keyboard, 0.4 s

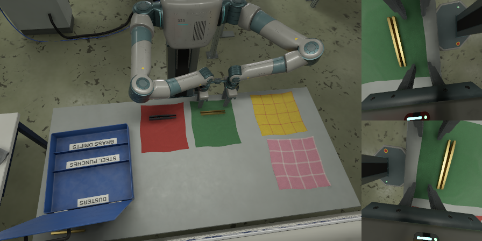R 154 1143 701, 0 100 1, 11 1 -99, 40. L 310 1143 717, 0 100 0, -11 0 99, 41. Base. Camera 2045, 3 89 45, 100 -4 0

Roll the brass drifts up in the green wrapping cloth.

R> f1 s1 L> f1 s1
